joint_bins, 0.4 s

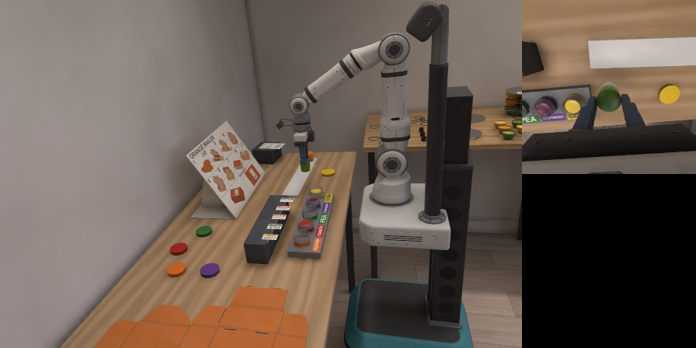R joints -4 -7 129 -1 57 3, 384 22 146, 0 -1 -100, 3 -100 1, 39. Torso joints 413. Base. Camera 47 1439 730, 32 -86 -39, -95 -29 -13

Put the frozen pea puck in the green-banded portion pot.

68 129 127 128 128 188 81 128 128 128 128
